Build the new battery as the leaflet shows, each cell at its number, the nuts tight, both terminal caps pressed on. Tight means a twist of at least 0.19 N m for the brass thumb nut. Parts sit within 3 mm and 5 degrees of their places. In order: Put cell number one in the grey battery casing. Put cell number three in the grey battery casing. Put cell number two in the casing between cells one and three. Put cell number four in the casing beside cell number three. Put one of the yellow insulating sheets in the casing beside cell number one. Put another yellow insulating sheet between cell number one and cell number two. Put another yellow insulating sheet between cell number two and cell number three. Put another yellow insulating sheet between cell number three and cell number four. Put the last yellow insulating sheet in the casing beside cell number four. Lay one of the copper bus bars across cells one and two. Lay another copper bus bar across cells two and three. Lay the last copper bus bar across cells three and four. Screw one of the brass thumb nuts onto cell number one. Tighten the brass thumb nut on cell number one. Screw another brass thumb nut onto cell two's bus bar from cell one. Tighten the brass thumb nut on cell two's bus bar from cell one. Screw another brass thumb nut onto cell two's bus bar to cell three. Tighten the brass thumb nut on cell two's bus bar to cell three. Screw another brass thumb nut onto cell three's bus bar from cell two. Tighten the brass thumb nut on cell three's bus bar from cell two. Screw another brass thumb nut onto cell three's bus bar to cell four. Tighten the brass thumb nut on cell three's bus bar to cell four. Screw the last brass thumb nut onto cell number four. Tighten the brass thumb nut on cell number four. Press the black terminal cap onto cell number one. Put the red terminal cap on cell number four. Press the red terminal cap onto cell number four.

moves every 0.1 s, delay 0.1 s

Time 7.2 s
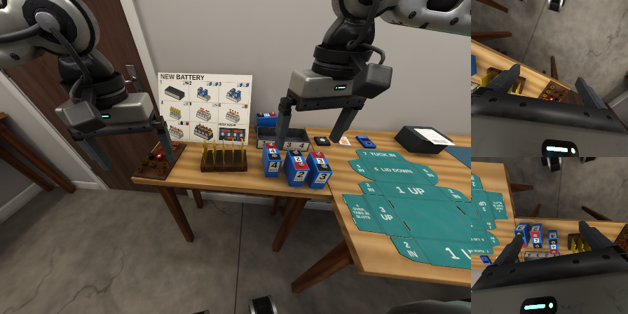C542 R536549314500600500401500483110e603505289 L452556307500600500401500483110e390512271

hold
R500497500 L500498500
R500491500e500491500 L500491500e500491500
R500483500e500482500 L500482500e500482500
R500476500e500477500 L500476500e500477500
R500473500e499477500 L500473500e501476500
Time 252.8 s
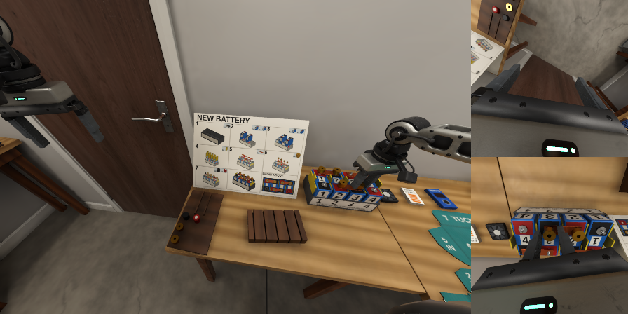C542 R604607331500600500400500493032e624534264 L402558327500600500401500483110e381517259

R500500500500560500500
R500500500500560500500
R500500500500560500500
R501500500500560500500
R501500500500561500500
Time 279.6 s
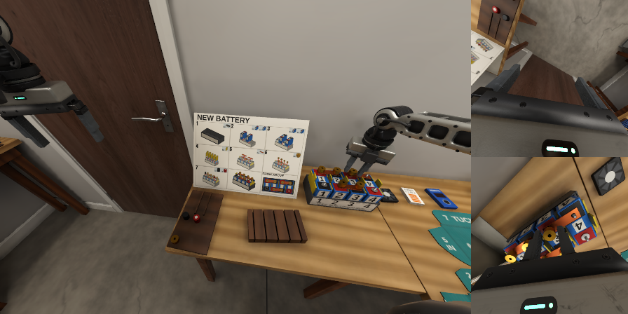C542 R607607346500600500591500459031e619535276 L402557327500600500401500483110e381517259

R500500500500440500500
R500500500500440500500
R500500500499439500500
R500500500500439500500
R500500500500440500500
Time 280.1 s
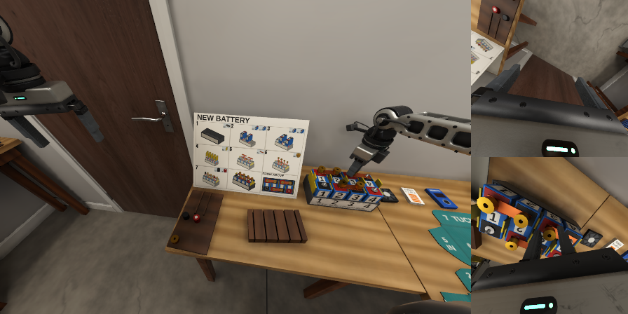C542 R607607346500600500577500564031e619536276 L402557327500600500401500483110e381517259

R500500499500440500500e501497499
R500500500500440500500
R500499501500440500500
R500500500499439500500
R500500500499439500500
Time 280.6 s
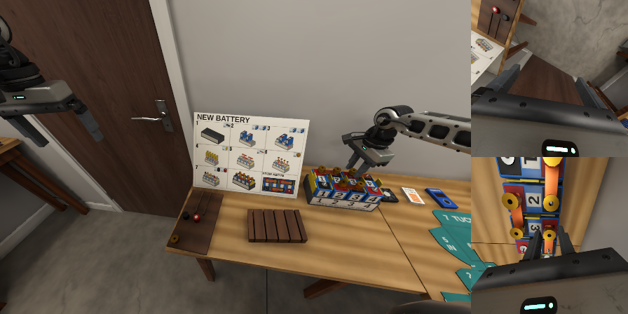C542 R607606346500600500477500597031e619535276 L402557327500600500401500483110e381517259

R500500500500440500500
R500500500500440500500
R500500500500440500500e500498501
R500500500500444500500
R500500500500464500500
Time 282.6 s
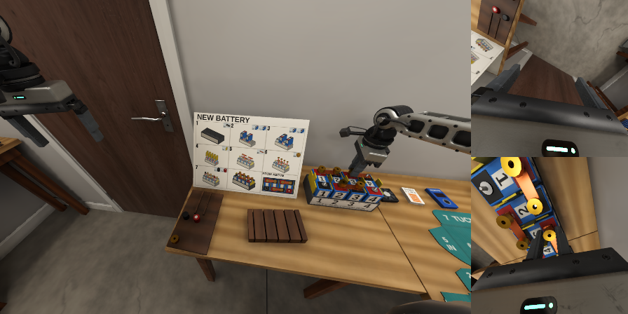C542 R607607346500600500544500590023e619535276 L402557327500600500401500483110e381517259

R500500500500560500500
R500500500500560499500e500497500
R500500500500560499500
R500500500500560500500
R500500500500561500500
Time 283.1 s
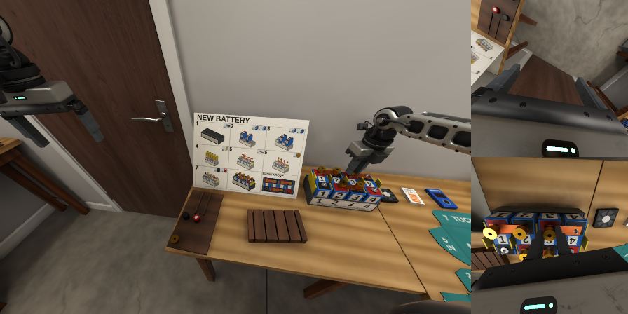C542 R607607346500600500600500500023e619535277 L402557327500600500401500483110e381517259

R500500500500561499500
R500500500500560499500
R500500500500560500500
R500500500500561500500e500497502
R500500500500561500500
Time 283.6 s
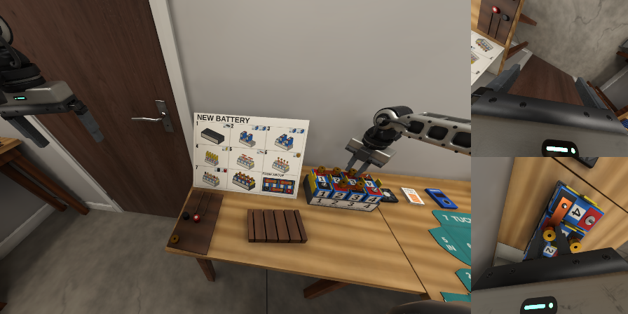C542 R607607346500600500544500410023e619536276 L402557327500600500401500483110e381517259

R500500500500560500500
R500500500500560500500
R500500500500560500500
R500500500500561500500
R500500500500553500510
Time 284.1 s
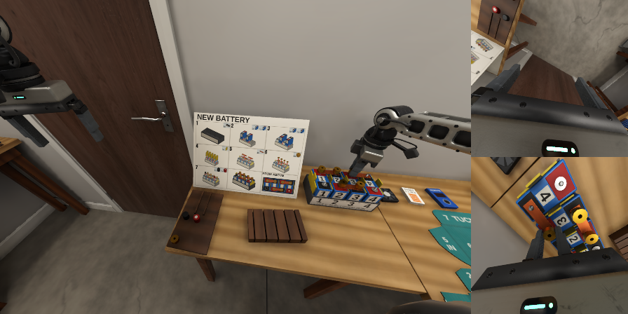C542 R607607346500600500439500421023e619535276 L402557327500600500401500483110e381517259

R500500500500511500508
R500500500500466500500
R500500500500444500500
R500500500500440500500e500496501
R500500500500440500500
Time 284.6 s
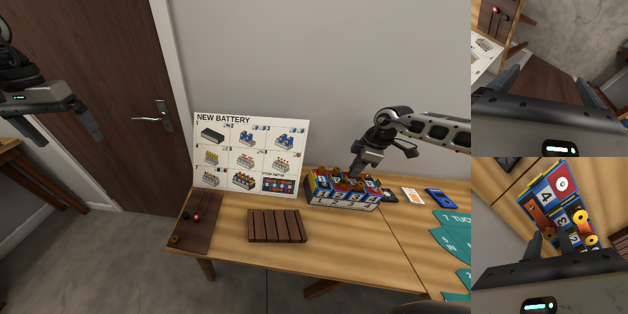C542 R607607346500600500461500408031e619536276 L402557327500600500401500483110e381517259

R500500500500440500500
R500501500500439500500
R500500500500439500500
R500500500500440500500
R500500500500440500500
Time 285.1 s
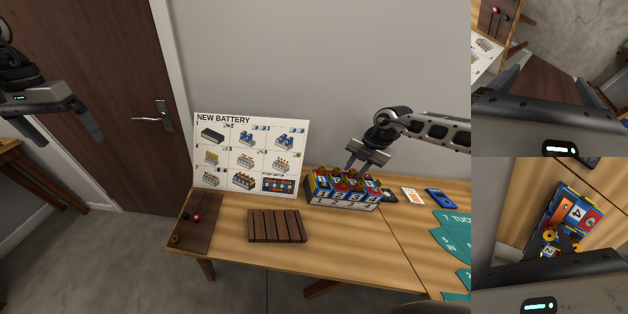C542 R607607346500600500565500424031e619535277 L402557327500600500401500483110e381517259

R500500500500440500500
R500500500500440500500
R500500500500439500500e500498501
R500500500500439500500
R500499500500440500500
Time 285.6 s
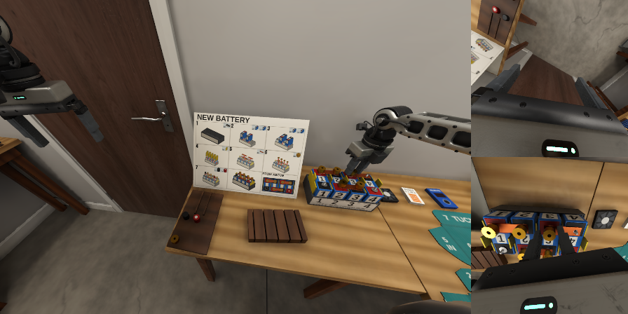C542 R607607346500600500597500525031e619536277 L402557327500600500401500483110e381517259

R500500500500440500500
R500500500500440501500
R500500500500440501500
R501500500500440500500
R500500500500439500500e500497501
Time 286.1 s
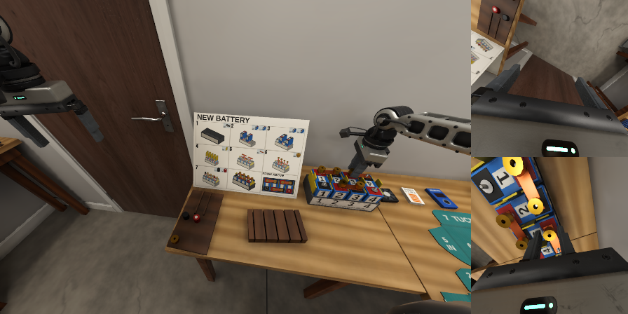C542 R607607346500600500521500598031e619536276 L402557327500600500401500483110e381517259

R500500500500439500500
R500500500500440500500
R500500500500440500500
R500500500500440500500
R500500500500440500500
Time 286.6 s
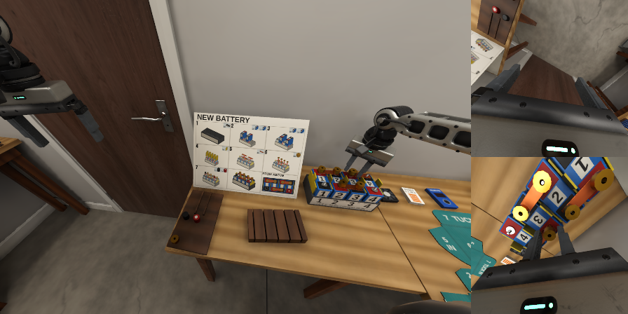C542 R607607346500600500421500562031e619535276 L402557327500600500401500483110e381517259

R500500500500443500500
R500500500500464500500
R500500500500487500500
hold
hold
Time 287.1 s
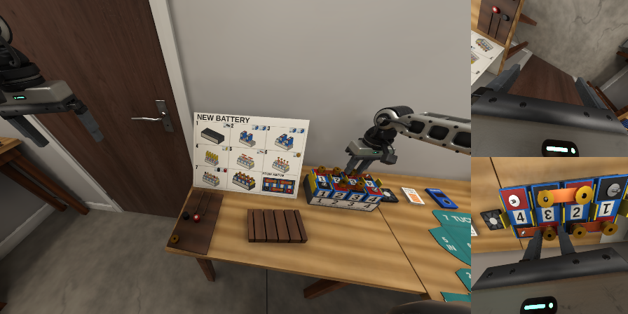C542 R607607346500600500400500501031e619536276 L402557327500600500401500483110e381517259

R500500500500525500482
R500500500500549500500e500497501
R500500500500559500500
R500500500500560500500
R500500500500561500500
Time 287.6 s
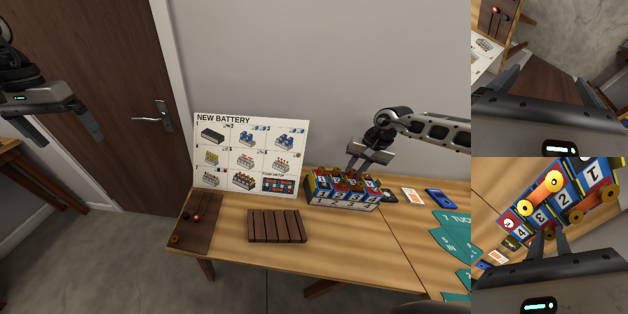C542 R607607346500600500423500564023e619535276 L402557327500600500401500483110e381517259

R500500500500561500500
R500500500500560500500
R500500500500560500500
R500500500500561500500
R500500500500561500500e500498501
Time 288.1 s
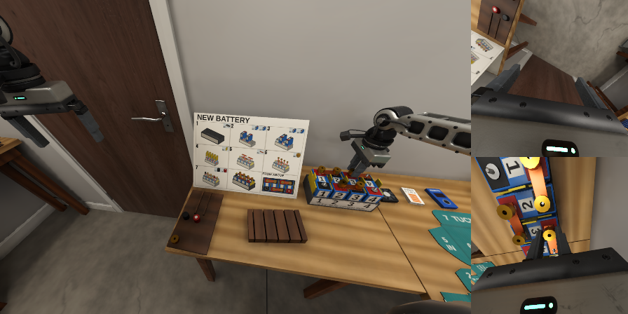C542 R607607346500600500523500597023e619536276 L402557327500600500401500483110e381517259

R500500500500560500500
R500500500500560500500
R500500500500560500500
R500500500500561500500
R500500500500561500500
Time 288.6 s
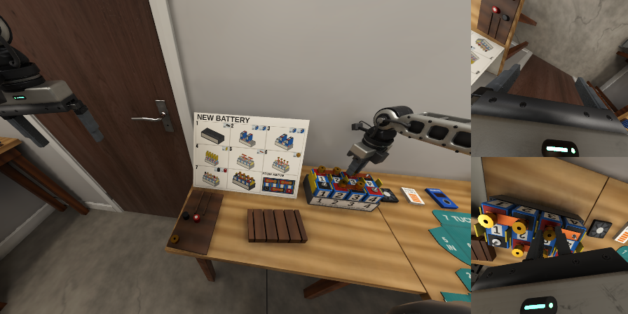C542 R607607346500600500597500522023e619536276 L402557327500600500401500483110e381517259

R500500500500560500500e500497501
R500500500500560500500
R500500500500561500500
R500500500500561500500
R500500500500560500500
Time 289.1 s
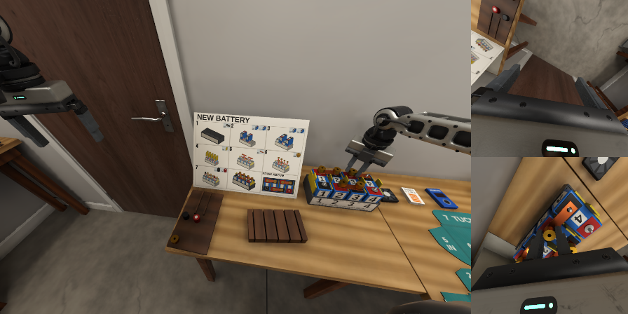C542 R606607346500600500563500422023e619535276 L402557327500600500401500483110e381517259

R500500500500560500500
R500500500500560500500
R500500500500561500500e500497501
R500500500500561500500
R500500500500560500500
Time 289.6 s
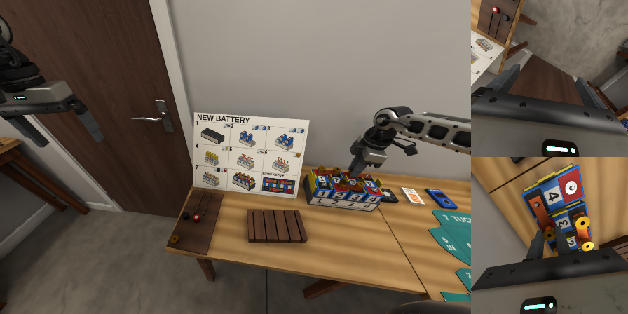C542 R606607346500600500458500409023e619536276 L402557327500600500401500483110e381517259

R500500500500552500510
R500500500500511500508
R500500500500467500500
R500500500500445500500
R500500500500441500500
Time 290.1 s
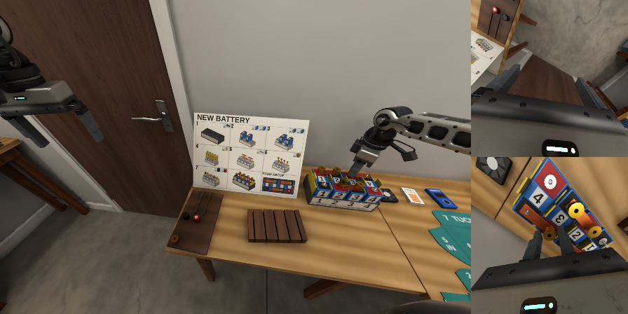C542 R607607346500600500441500419031e619536276 L402557327500600500401500483110e381517259

R500500500500441500500
R500500500500441500500
R500500500500440500500e500497501
R500500500500440500500
R500500500500440500500
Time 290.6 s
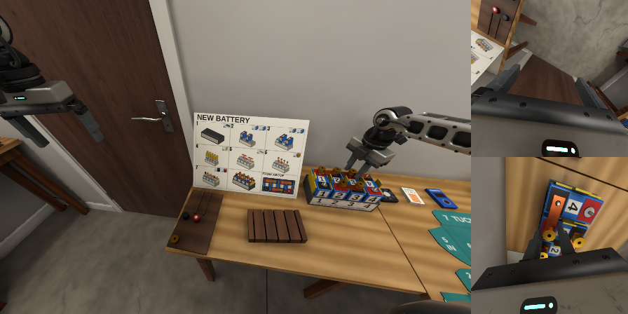C542 R607607346500600500545500411031e619536277 L402557327500600500401500483110e381517259

R500501500500441500500
R500500500500441500500
R500500500500440500500
R500500500500440500500
R500500500500441500500
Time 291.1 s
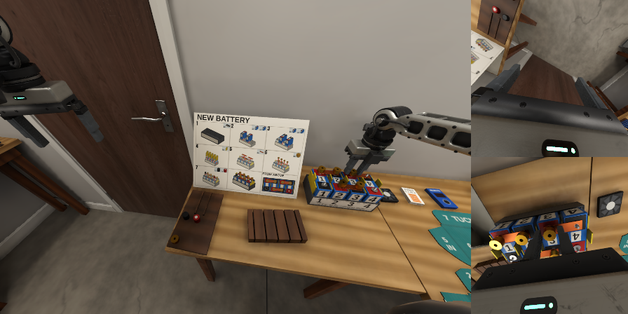C542 R607607346500600500600500499031e619536277 L402557327500600500401500483110e381517259

R500500500500441500500e500498501
R501500500500440500500
R500499500500440501500
R500500500500441500500
R500500500500441500500
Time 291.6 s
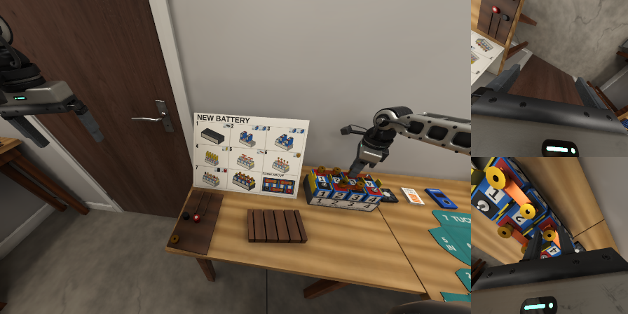C542 R607607346500600500546500589031e619536276 L402557327500600500401500483110e381517259

R500500500500444500477
R500500500500465500500
R500500500500487500500
hold
hold
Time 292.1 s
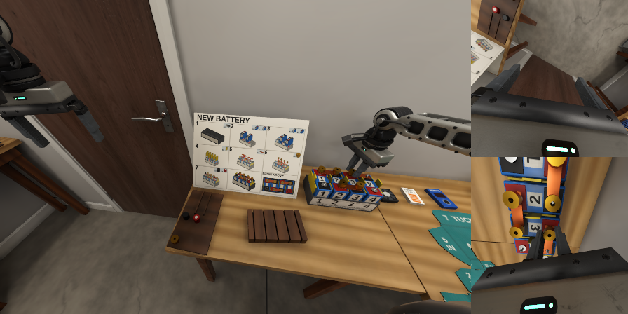C542 R607607346500600500484500599022e619536276 L402557327500600500401500483110e381517259

hold
R500500500500525500500
R500500500500549500500e500496502
R500500500500558500500
R500500500500558500500
R500500500500559500500
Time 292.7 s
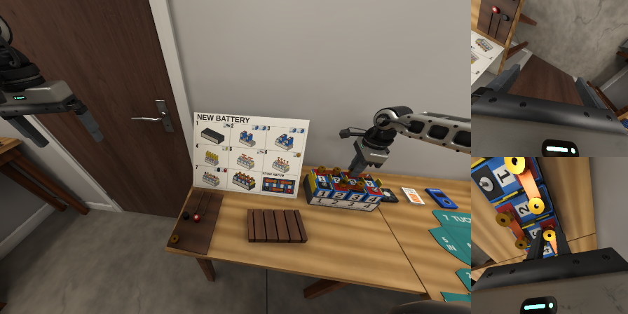C542 R607607346500600500539500592022e619535276 L402557327500600500401500483110e381517259

R500500500500560500500
R500500500500559500500
R500500500500559500500
R500500500500559500500
R500500500500559500500
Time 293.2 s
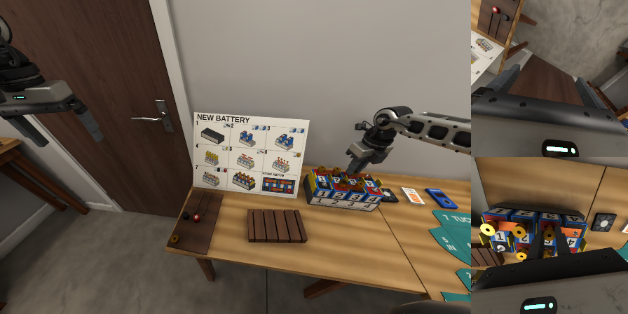C542 R607607346500600500600500508022e619536276 L402557327500600500401500483110e381517259

R500500500500559500500e500497501
R500500500500560500500
R500500500500560500500
R500500500500559500500
R500500500500559500500
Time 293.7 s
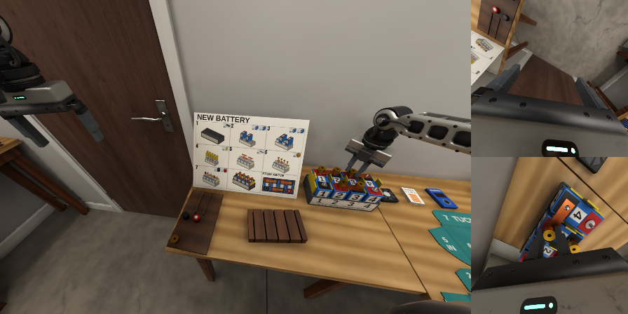C542 R607607346500600500553500415022e619535277 L402557327500600500401500483110e381517259

R500500500500559500500
R500500500500560500500
R500500500500556500500
R500500500500536500500
hold
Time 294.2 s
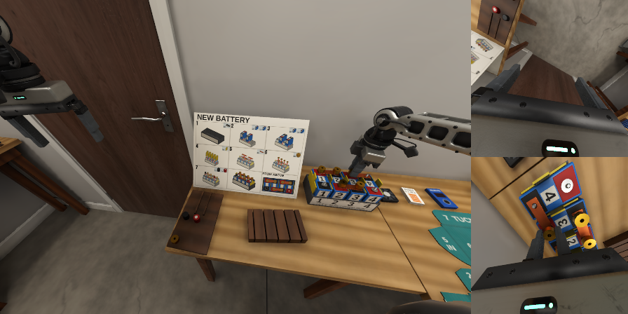C542 R607607346500600500452500412022e619536276 L402557327500600500401500483110e381517259

hold
hold
R500500500500525500500e500497501
R500500500500545500500
R500500500500535500500
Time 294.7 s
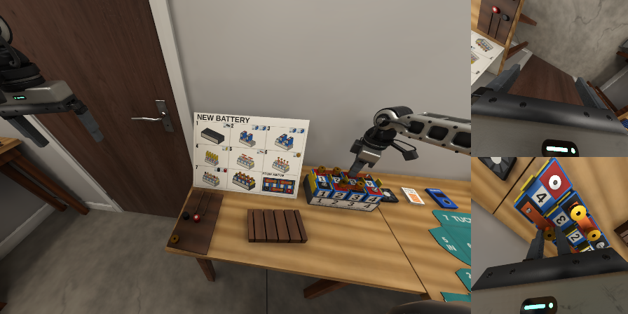C542 R607607346500600500432500427023e619536276 L402557327500600500401500483110e381517259

R500500500500514500500
hold
hold
R500500500500500500510
R500500500500500500508
